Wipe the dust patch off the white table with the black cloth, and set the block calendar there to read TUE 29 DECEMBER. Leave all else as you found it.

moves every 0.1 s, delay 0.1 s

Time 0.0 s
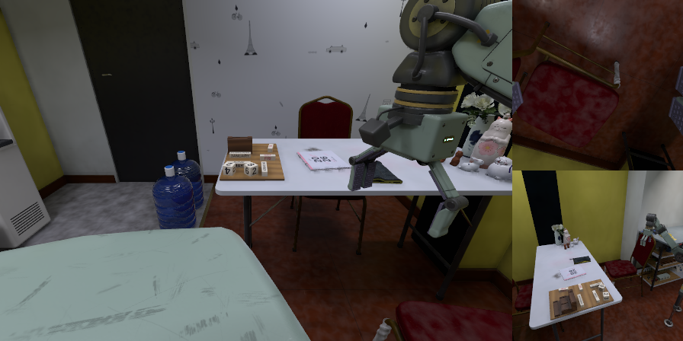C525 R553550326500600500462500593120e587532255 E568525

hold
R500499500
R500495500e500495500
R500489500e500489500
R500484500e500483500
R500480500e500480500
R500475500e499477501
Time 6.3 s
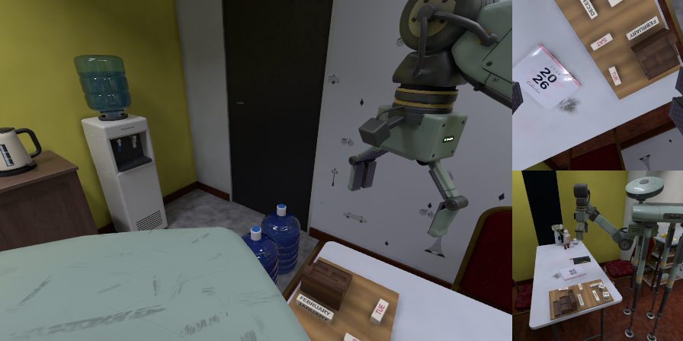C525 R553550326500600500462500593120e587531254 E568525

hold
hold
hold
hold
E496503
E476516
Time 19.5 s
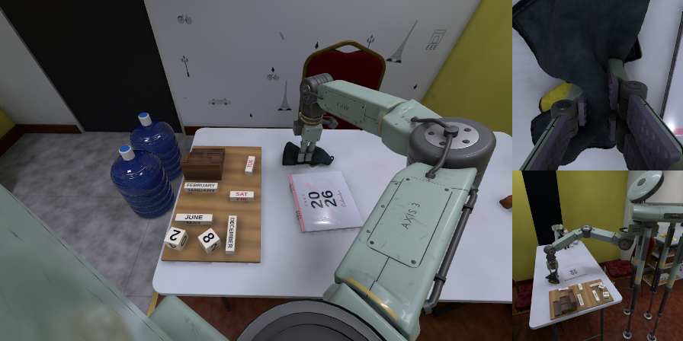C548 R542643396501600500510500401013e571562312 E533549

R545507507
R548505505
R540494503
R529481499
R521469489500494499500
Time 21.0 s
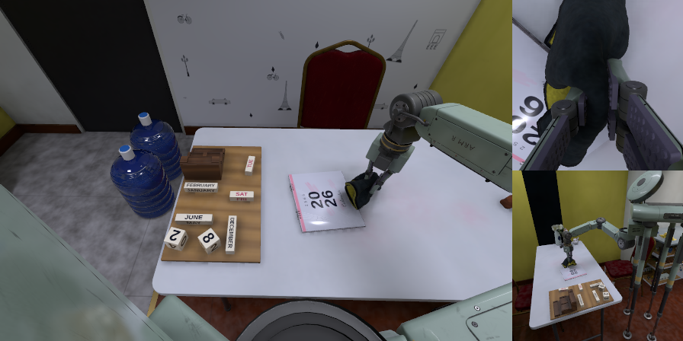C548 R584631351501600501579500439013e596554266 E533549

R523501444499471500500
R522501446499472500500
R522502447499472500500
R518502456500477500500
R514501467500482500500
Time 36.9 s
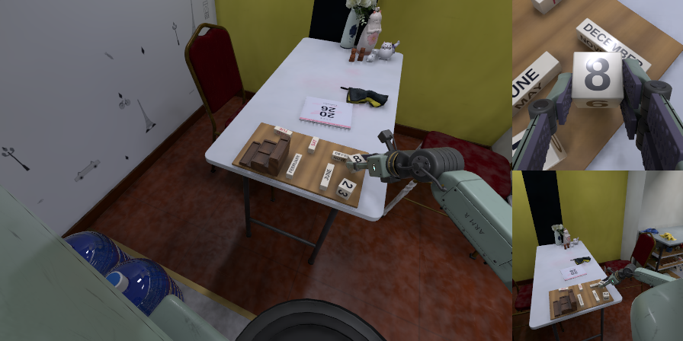C548 R580629373480571567596500528040e600586242 E533549

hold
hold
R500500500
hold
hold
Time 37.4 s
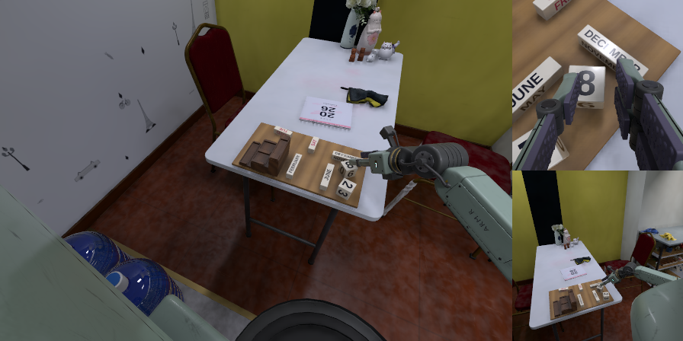C548 R579628373480571568596500528031e600586242 E533549

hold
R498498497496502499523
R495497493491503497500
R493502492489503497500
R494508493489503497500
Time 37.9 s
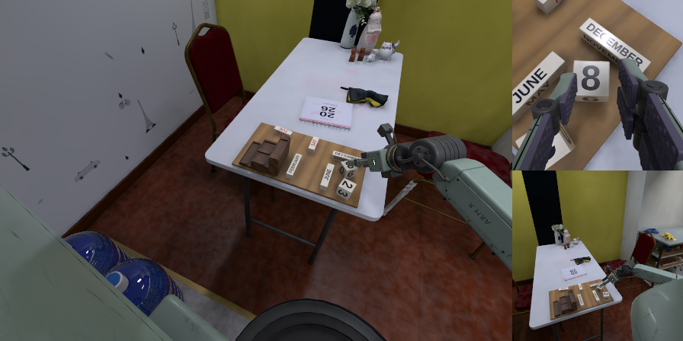C548 R578628371484578561597500525044e601579245 E533549

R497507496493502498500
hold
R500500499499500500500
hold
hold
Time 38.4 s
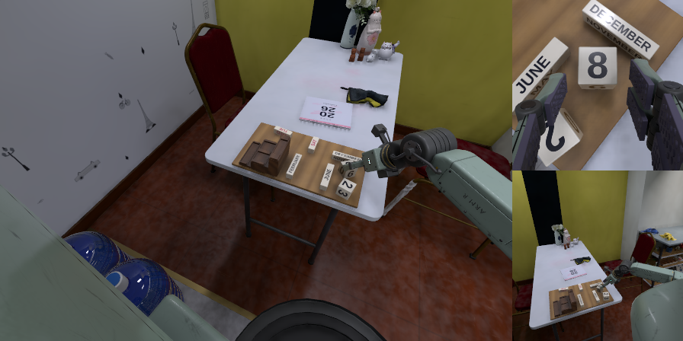C548 R577629370487582556597500523054e601577247 E533549

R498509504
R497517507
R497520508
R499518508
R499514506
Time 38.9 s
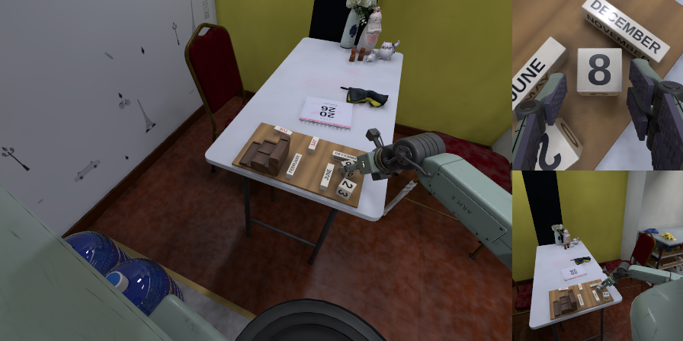C548 R576636373487582556597500523054e601579249 E533549

R499510504
R500504502
hold
R500500500
R500500499500500500477
hold
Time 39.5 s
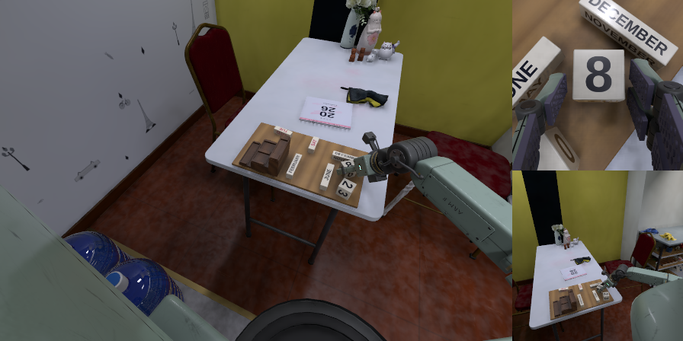C548 R576639374487582556597500523054e601582252 E533549

R500500500
hold
hold
hold
hold
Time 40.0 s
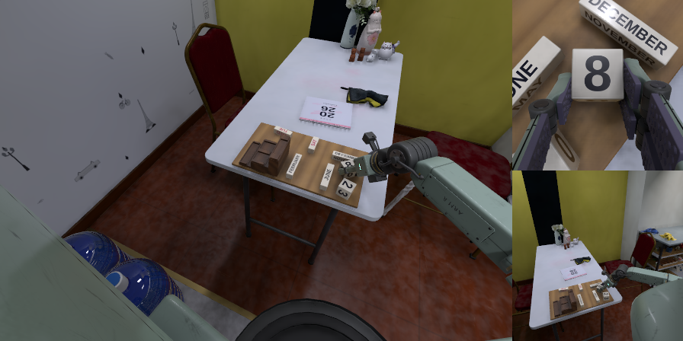C548 R576639374487582556597500523039e601581252 E533549

hold
R500496500
R500488500
R500478500
R500471500
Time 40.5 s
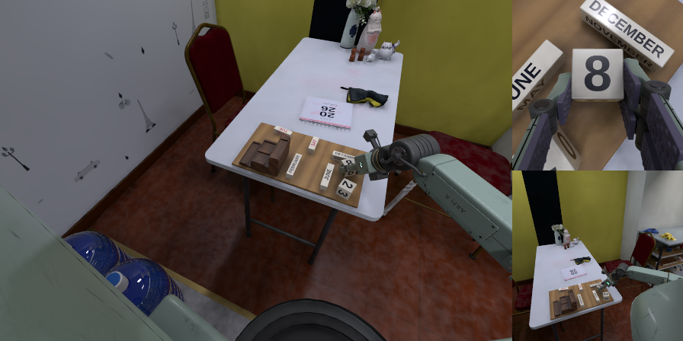C548 R576636374487582556597500523039e601580251 E533549

R500475500
R500488500
hold
R500500500
hold
R500499500498499496500
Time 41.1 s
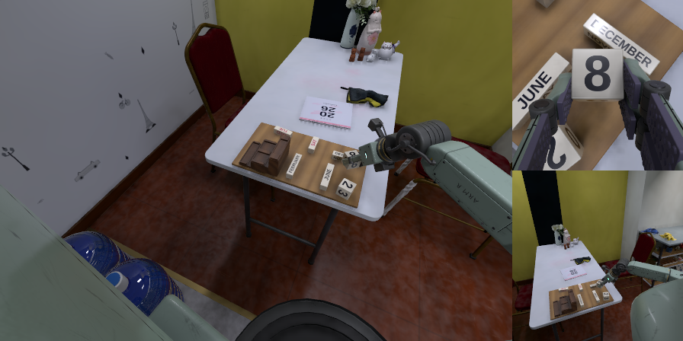C548 R576628374487582555597500523039e601576251 E533549

R500500500493496488500
R500500501487492481500
R500501501483490477500
R500502501482489476500
R500502501481489476500
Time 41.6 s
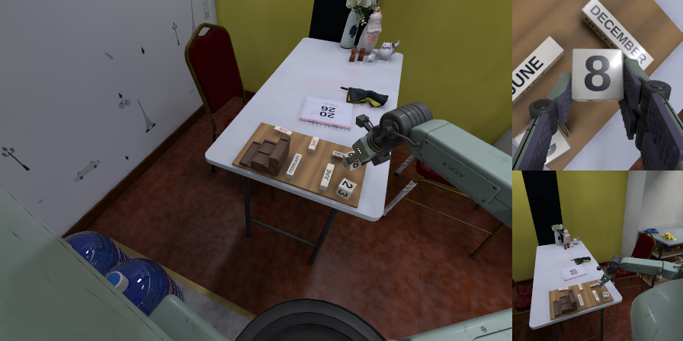C548 R576628374502591541592482534039e599564263 E533549

R500502501479489477500
R499503501479489478500
R499504501478488479500
R499505501477489480500
R499505501475489481500
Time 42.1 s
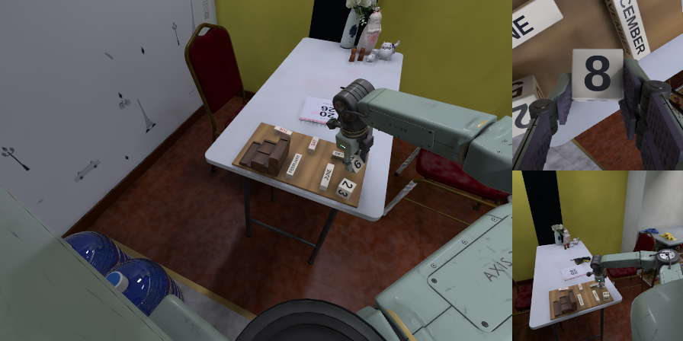C548 R576630375536593510571466562039e587551288 E533549

R499506501474490482500
R500506501474491483500
R499506500473491483500
R499506500474492485500
R499505500476493488500
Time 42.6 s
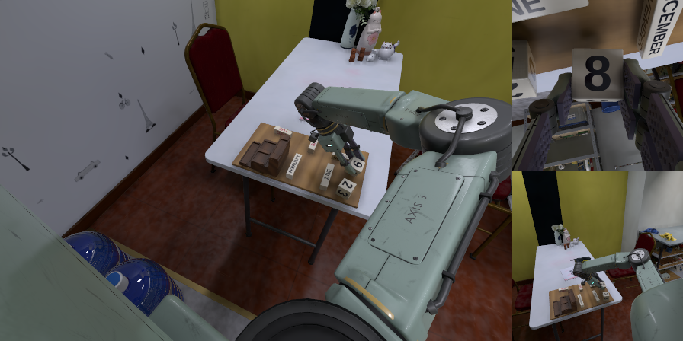C548 R576633375564574478548483586039e569554311 E533549

R500506500483496492500
R500510500491498495500
R500511499
hold
hold
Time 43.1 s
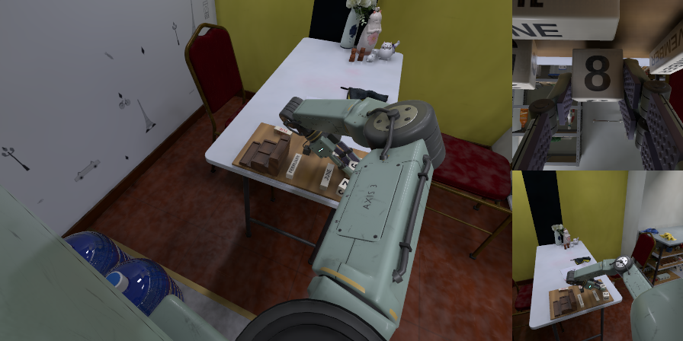C548 R575637375575557466541501591039e559561321 E533549

R500500500501500501500
hold
hold
R502504500
R503507500
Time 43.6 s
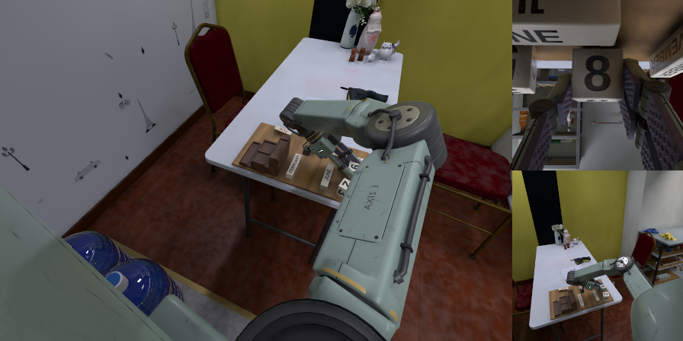C548 R575637375574558466541500591039e559561321 E533549

R501506500
R498502501
hold
hold
hold
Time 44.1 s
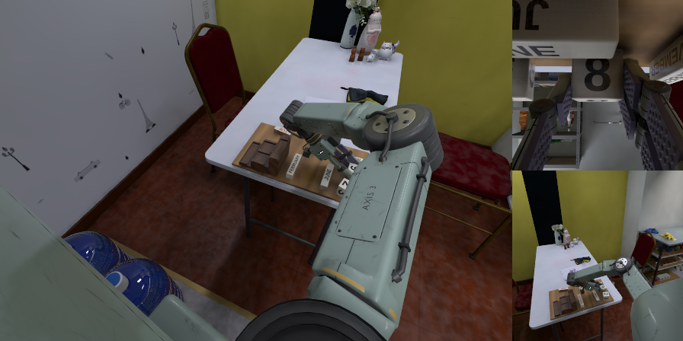C548 R576639375575557466541500591039e559563321 E533549

R499501501500500500512
hold
R500500500
hold
hold
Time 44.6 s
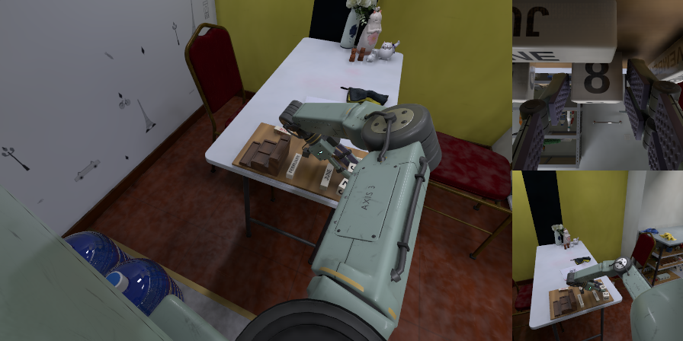C548 R576639375575557466541500591051e559563321 E533549

hold
R500493500
R500481500
R500472499502500503500
R501472497506500508500
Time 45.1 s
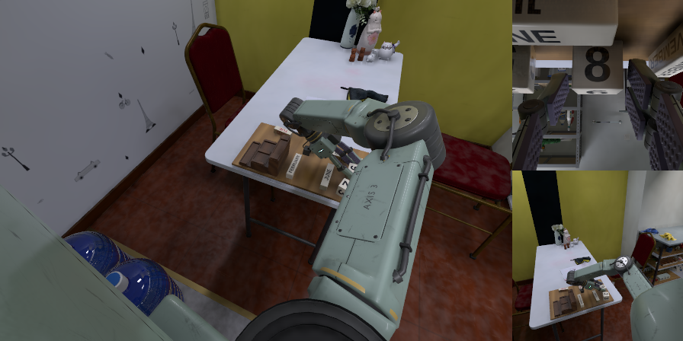C548 R576636375575557466541500591051e559560320 E533549

R502479494511501515500
R502491490515501522500
R502499487518501527503
R503501484520502529500e551496438
R503501482520502530500e550504431
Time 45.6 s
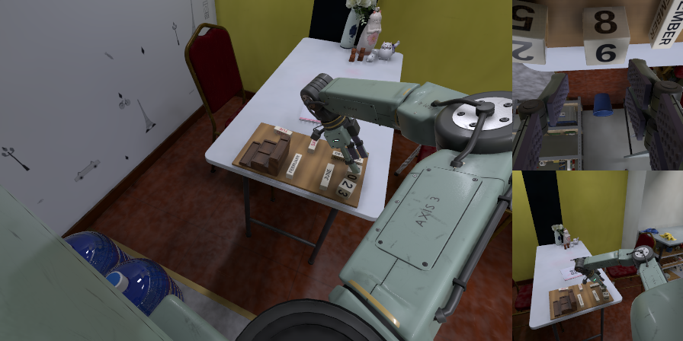C548 R576627372553582481542493590052e575548303 E533549

R502502482519502530500
R502502481519502531500
R503503481519503531500
R504503481519503531500
R502503482518502530500
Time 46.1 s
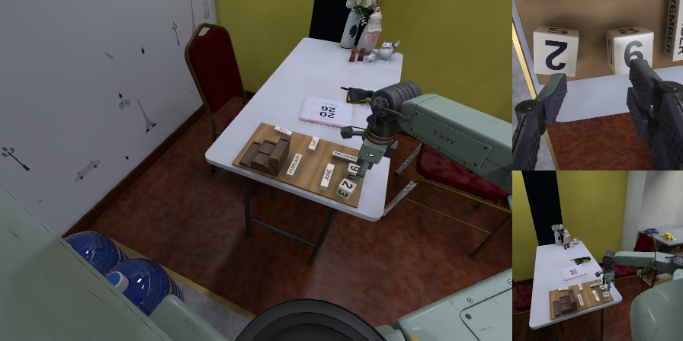C548 R577628362503599514552487585054e597556266 E533549

R502502482517502531500
R502502484517501531500
R503503486517501531500
R502503487517501531500
R502503488515501530500
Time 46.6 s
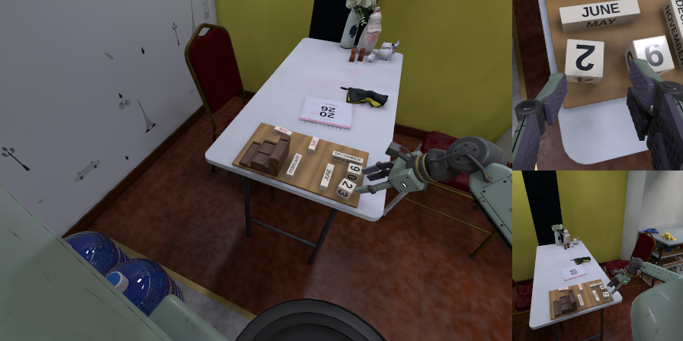C548 R578629353453577544560492579054e600586236 E533549

R501503492514500527500
R500502495510500520500
R500501498505500509500
hold
hold
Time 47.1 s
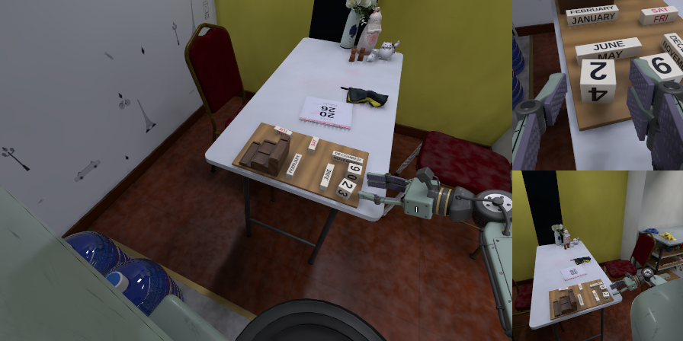C548 R579629349430542557563499578054e592611229 E533549

R493509505499500500500
R487517510
R485520512
R487518511
R489515509
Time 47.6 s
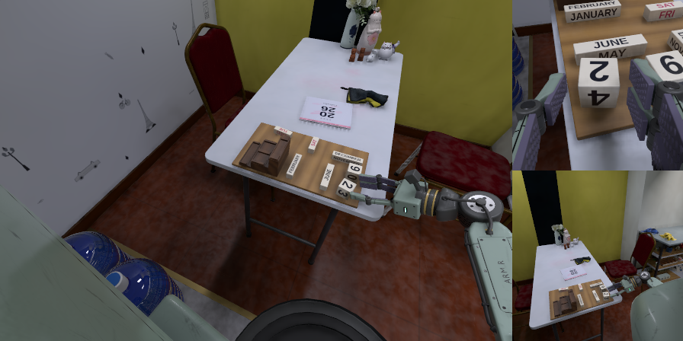C548 R574636353430542557563500578054e591615232 E533549

R493510506
R497505503
hold
hold
R499500500500500500477
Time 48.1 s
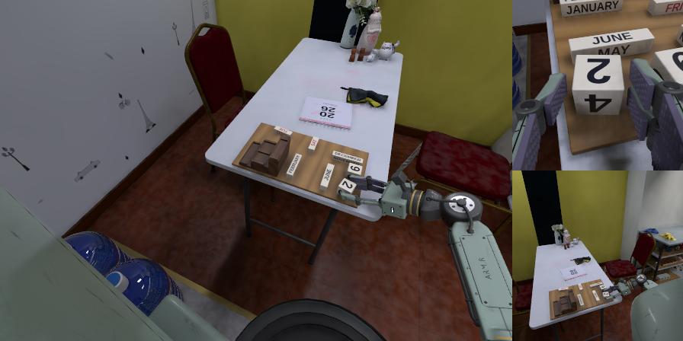C548 R572640355430542557563500578054e591616233 E533549

hold
hold
hold
hold
hold
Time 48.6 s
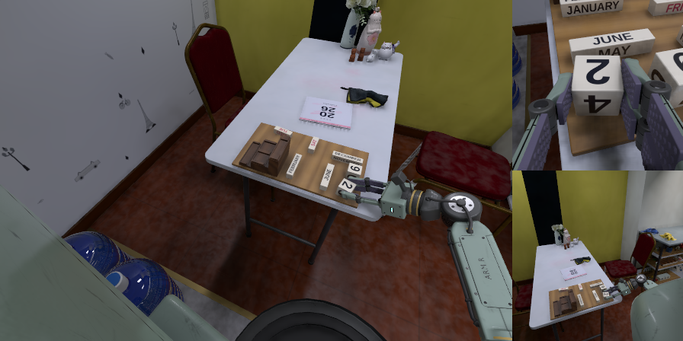C548 R572640355430542557563500578039e591616233 E533549

hold
hold
R500499500
R500492500
R500483500
R500474500
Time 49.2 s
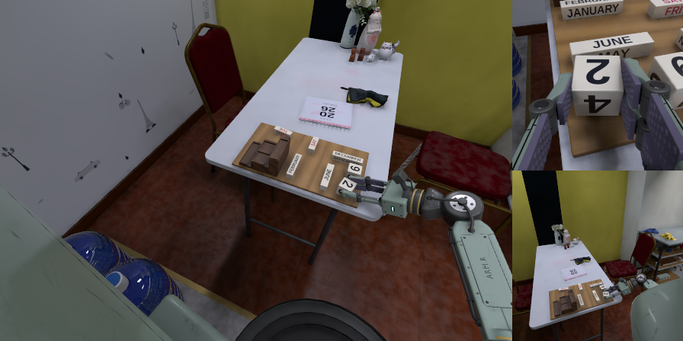C548 R572637355430542557563500578039e591616233 E533549

R501470500
R500480500
hold
R500500500500500501490
hold
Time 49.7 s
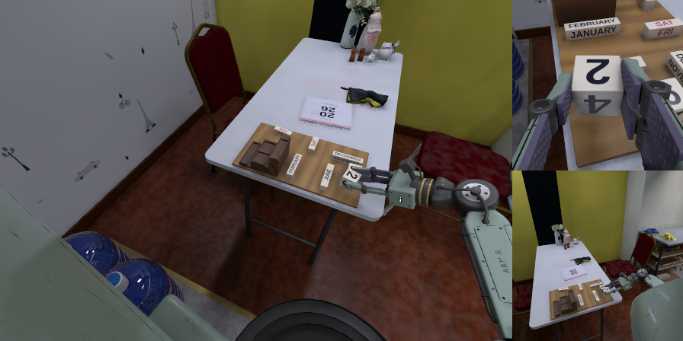C548 R572628355430543557563500578039e593611233 E533549

hold
hold
hold
R496485503
R492468506
R486454510
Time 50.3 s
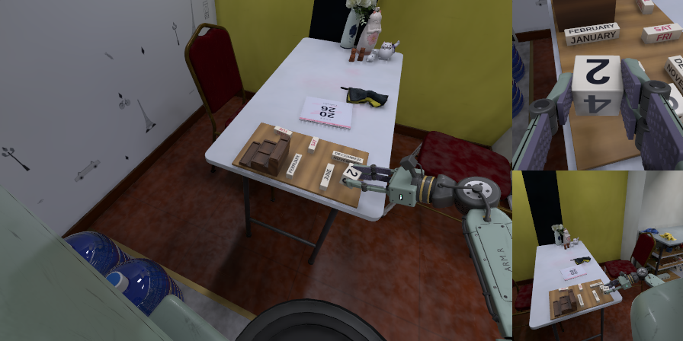C548 R571624356430542557563500578039e593610233 E533549

R482448513
R477446517500500499500
R475449519499500497500
R471453521494499489500
R468458523490499480500
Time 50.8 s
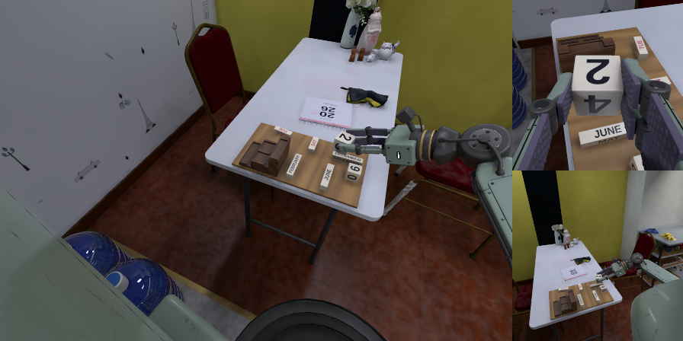C548 R558595365433550554562499578039e600588245 E533549

R463465526487498474500e497406549
R460472530485497472500e482406561
R458481533484497471500e467416572
R457491533483496470500e457443579
R457503532483496470500e449470586
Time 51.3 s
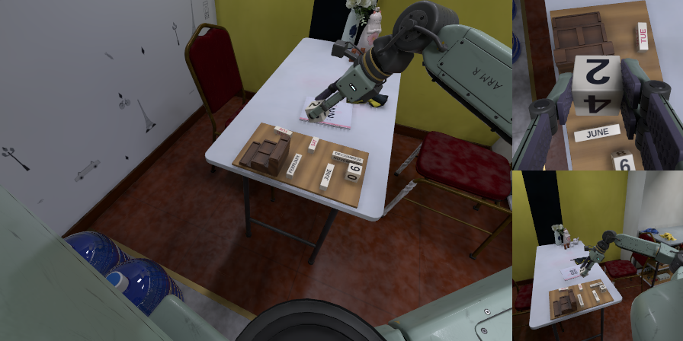C548 R540583379461586534556492582039e594550270 E533549

R458515531482496470500e442491587
R462528529482496471500e434498579
R464537527482495472500
R470546523482495474500
R475551518484496477500e428518549
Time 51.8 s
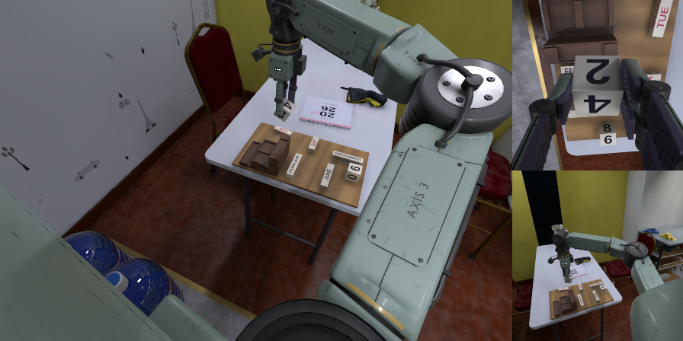C548 R517597396514599498544496590039e554544319 E533549

R480556514488497483500e443526536
R484557512493498490500
R490552508497499496500
R494544505
R498529502500500500500
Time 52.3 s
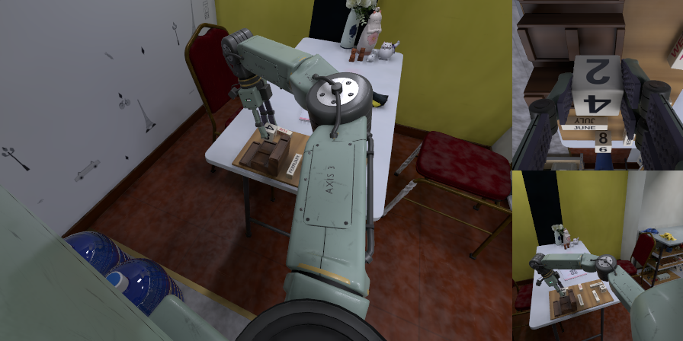C548 R509621401531594486541500591039e535555330 E533549

R500517500
R500508500
hold
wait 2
R500501499
R501503498500499500500
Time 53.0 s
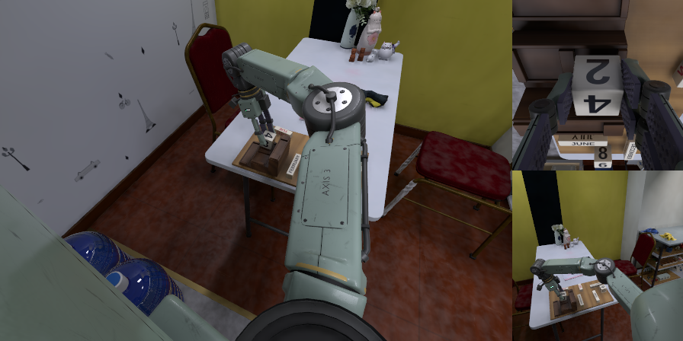C548 R509627402531594486541500591039e534560332 E533549

R501505498
R500507499
R500506499499500499500
R501503500499500498500
R499502501498500495500
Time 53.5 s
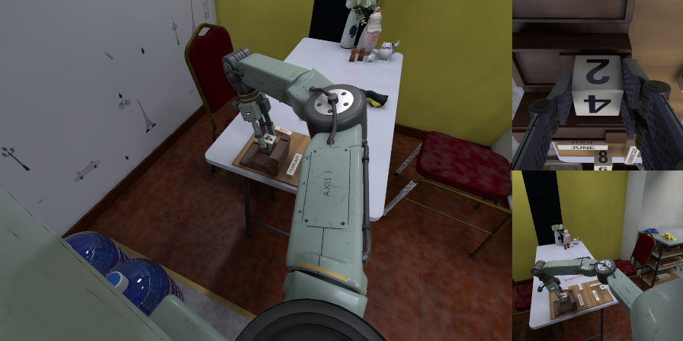C548 R509630401531594486541500591039e535561332 E533549

R498502501497500493500
R498502500498500494500
hold
R500500500
hold
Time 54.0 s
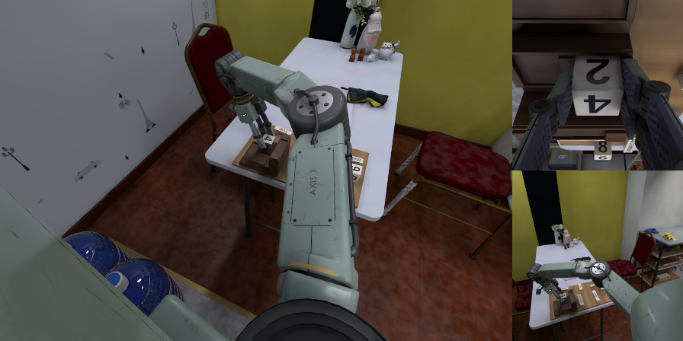C548 R509631401539591483541499591039e529562333 E533549

R500500500500500500512
hold
hold
hold
R500498500
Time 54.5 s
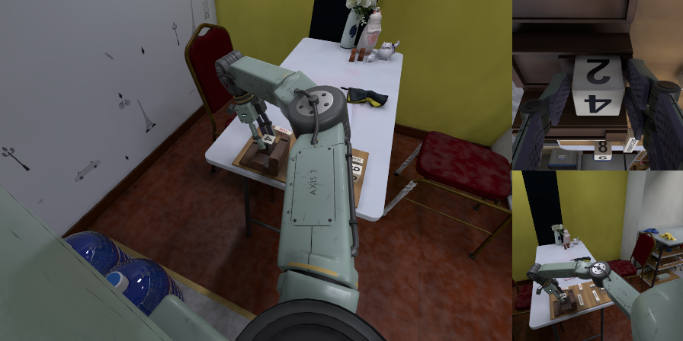C548 R509631401539591483541499591051e529562333 E533549

R500488500
R500476500
R500464500
R503461499500500502500
R518476494504500512500e539475483
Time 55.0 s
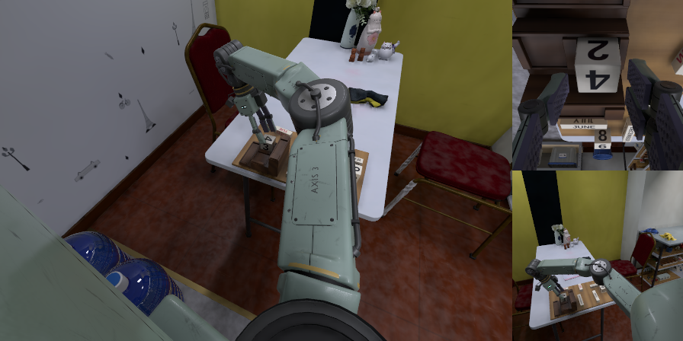C548 R509622401539591483541499591051e529558333 E533549

R536495486509500522503
R550505480512501527500
R553507478512501527500
R554509477511500526500
R555509477510500525500
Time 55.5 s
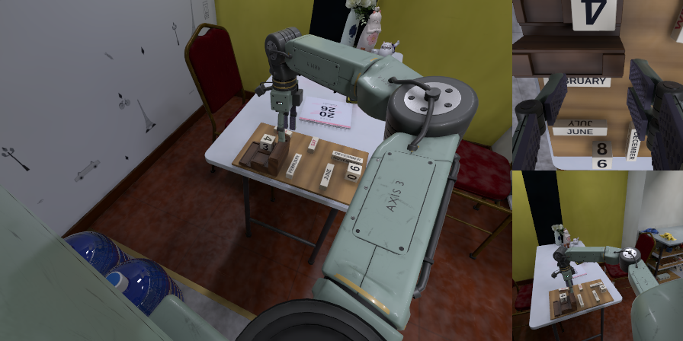C548 R527617394506600498541499591054e564551314 E533549

R555509477509500523500
R556510478509500522500
R554511478509500522500
R554511478509500523500
R555511478510500524500
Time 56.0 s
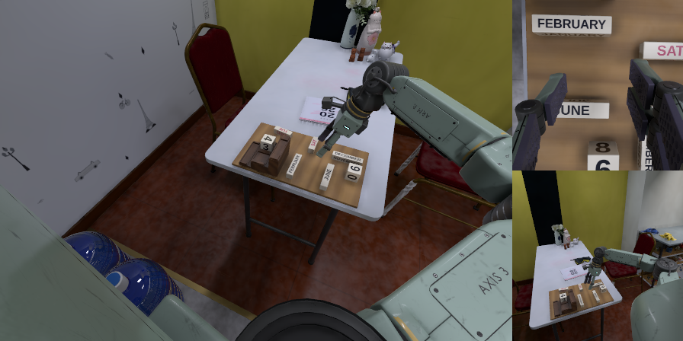C548 R556622382465592516541500591054e593567283 E533549

R554511478511500524500
R552511478511500526500
R549511480511500527500
R538510485511500525500
R525508489510500521500
